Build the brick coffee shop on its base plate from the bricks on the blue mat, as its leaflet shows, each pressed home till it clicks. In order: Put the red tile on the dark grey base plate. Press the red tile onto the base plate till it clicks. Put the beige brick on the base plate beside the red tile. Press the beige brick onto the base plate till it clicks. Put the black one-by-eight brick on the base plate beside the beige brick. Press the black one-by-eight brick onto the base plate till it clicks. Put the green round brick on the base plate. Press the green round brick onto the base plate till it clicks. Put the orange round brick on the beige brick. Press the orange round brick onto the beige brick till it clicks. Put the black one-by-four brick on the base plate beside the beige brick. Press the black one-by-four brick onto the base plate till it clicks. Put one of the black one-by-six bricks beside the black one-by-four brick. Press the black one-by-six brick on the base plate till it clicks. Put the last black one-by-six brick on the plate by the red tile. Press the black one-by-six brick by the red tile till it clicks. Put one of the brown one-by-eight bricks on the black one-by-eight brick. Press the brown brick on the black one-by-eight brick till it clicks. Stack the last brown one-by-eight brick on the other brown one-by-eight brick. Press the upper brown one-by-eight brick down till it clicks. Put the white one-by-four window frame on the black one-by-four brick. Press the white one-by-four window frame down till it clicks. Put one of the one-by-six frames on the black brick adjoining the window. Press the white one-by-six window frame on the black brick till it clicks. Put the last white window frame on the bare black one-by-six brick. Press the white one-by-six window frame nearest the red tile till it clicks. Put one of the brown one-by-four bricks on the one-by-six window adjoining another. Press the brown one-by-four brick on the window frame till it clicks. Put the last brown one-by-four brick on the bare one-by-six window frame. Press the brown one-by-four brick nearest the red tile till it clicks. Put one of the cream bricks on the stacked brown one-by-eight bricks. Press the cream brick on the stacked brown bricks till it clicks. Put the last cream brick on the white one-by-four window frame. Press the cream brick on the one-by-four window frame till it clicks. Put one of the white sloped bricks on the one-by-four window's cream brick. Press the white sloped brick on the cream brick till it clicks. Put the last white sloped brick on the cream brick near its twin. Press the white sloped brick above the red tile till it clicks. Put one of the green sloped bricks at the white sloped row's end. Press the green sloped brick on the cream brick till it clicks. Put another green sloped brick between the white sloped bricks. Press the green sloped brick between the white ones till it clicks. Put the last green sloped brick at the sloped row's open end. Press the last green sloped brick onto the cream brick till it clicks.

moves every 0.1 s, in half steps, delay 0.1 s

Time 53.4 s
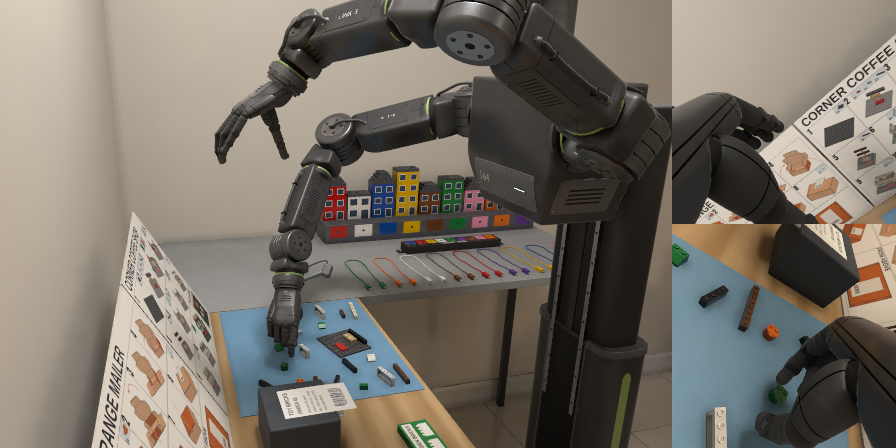C516 R485639510502600502491502400017t513519604i513560605m505536562r492534555l482533550e509544583 L473535479500600500596500528081t513510603i518411604m503410605r489410602l476412586e550484431

hold
hold
hold
R502498499501500502500
hold
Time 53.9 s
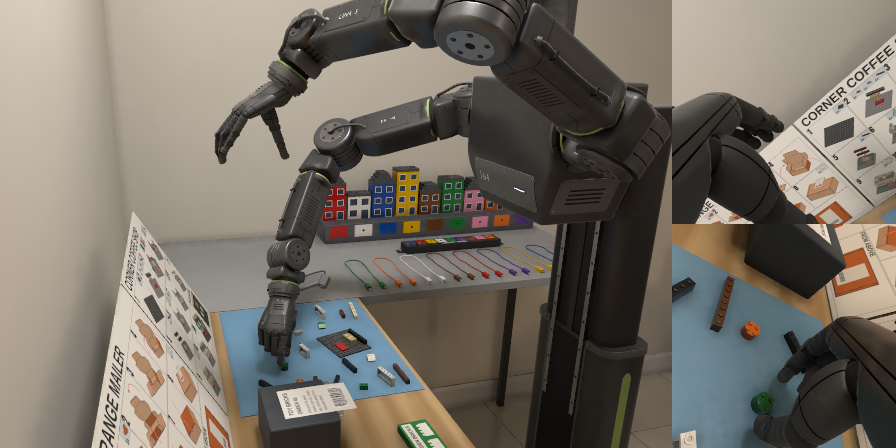C516 R482641506500600500484500401020t513517604i513562605m505537563r492534556l482533550e508546578 L473535479500600500596500528081t513510603i518411604m503410605r489410602l476412586e550484431

hold
R504498498
hold
hold
R504508500t500505500i500495500
R504518500e503518492
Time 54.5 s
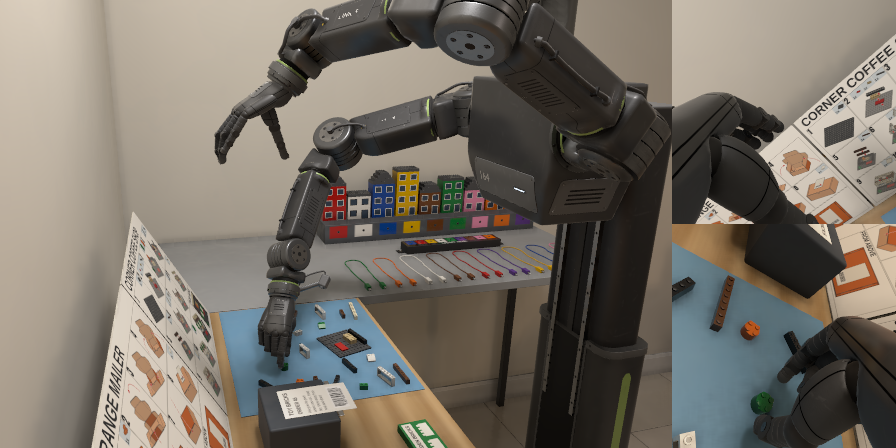C516 R482641506500600500484500401019t513518604i513561605m505537563r492534556l482533550e508546577 L473535479500600500596500528081t513510603i518411604m503410605r489410602l476412586e550484431

R504520500i500495500
R504516500t500504500i500495500
Ri500495500
Rt499503500i500495500
Rt500503500i501495500
